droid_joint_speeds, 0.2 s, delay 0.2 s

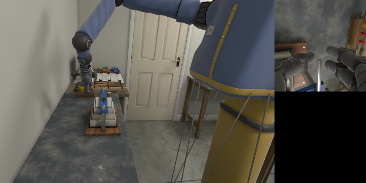R joints 103 30 -136 100 -78 -6 -112, 733 -395 159, -3 -50 -87, -1 -87 50, 19, tips 0 -22 177, 15 20 178, -15 20 178. Torso joints 898. Camera 671 725 551, -22 -92 -33, -97 20 9

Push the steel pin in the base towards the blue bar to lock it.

[0.00, 0.03, -0.01, -0.01, 0.01, -0.01, -0.03, 0.87, 0.000, 0.000, 0.000, 0.000, 0.000, 0.000, 0.000, 0.000, 0.000, 0.000]
